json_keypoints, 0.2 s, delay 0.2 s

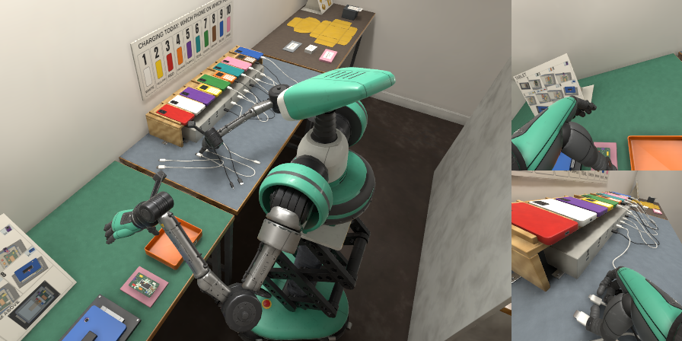R 578 -131 23, 42 9 -90, 13 -99 -4, 9, tips 17 30 106, 18 64 107, 6 43 74, -10 40 66, -21 39 59. L 436 429 203, 7 -16 -98, -91 -42 0, 96, tips 15 12 123, 21 -106 124, 4 -106 125, -13 -107 122, -28 -104 102. Base. Camera -66 763 1014, 27 -64 -72, -89 -45 6
{"right": {"points": [527.3, -141.7, 131.6, 575.9, -116.5, 23.9, 579.8, -145.1, 22.8], "thumb": [17.4, 29.8, 106.2], "index": [17.6, 64.3, 107.4], "middle": [6.3, 43.3, 73.8], "ring": [-9.9, 40.1, 65.7], "little": [-21.2, 39.1, 59.2]}, "left": {"points": [427.1, 448.1, 320.7, 383.3, 404.1, 202.8, 488.4, 453.3, 202.5], "thumb": [15.1, 12.0, 123.1], "index": [21.1, -105.7, 124.2], "middle": [4.0, -106.2, 125.3], "ring": [-12.5, -106.9, 121.5], "little": [-28.1, -104.4, 102.2]}, "base": [0.0, 0.0, 0.000]}

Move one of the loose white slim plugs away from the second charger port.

{"right": {"points": [530.8, -162.6, 110.7, 577.9, -126.4, 5.3, 581.8, -155.8, 1.3], "thumb": [17.4, 28.9, 106.2], "index": [17.6, 64.3, 108.4], "middle": [5.5, 43.3, 74.3], "ring": [-9.9, 40.3, 65.2], "little": [-21.2, 39.1, 60.2]}, "left": {"points": [427.1, 447.7, 320.9, 383.3, 403.8, 202.9, 488.4, 453.0, 202.6]}}
